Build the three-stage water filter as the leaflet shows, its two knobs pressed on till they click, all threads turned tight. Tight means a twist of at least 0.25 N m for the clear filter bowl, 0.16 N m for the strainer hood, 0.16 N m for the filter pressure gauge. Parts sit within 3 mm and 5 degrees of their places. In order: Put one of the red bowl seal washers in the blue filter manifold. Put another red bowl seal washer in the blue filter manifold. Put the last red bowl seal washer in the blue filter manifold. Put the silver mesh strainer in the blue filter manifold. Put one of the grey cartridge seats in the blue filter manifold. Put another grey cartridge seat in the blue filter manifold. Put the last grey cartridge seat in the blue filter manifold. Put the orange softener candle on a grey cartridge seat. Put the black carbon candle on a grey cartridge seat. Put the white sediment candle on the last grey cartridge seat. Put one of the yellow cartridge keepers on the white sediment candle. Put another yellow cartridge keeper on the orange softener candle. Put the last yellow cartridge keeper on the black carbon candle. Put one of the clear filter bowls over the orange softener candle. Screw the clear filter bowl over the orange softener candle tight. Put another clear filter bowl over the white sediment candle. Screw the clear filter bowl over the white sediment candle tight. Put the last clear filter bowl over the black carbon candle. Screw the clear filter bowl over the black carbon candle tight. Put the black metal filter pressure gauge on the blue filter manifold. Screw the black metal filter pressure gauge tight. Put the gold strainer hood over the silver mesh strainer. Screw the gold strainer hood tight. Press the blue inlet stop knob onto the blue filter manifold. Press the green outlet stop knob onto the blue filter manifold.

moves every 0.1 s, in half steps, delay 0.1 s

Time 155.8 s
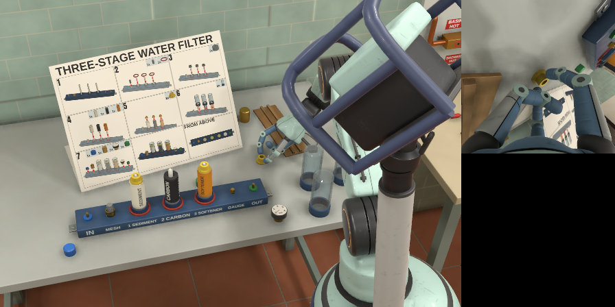C541 R529815608437574476431433473037t500529603i523512646m477512645e566711557

Ri506504501m494504501
hold
hold
hold
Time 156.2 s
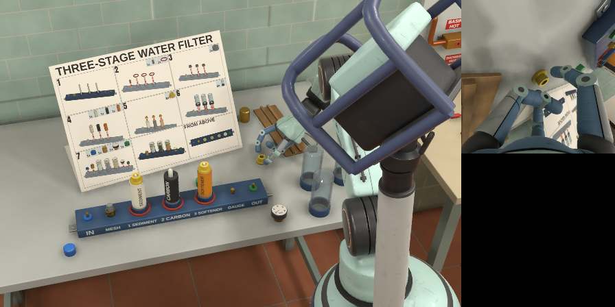C541 R529815608437574476431433473047t500529603i529516647m471516646e566711557

hold
R497492499503500491500
R495484497508498480500
R492478496513498468500
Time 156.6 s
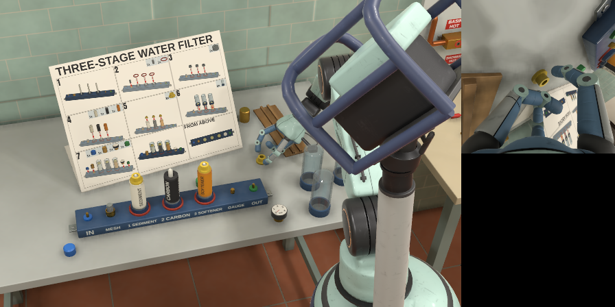C541 R529814608441578477428437472048t500529603i529517647m471516646e563707556

R492478494516498459500
R489472493519496456500
R488470496520496453500
R488474496520496453500
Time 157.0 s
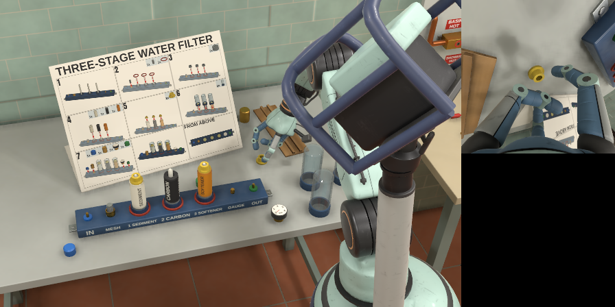C541 R527809607468594487413465465048t500529603i529517647m471517646e553694547

R490482495519496458500
R491492497516498465500
R494502500511498475500
R496504501506498487500
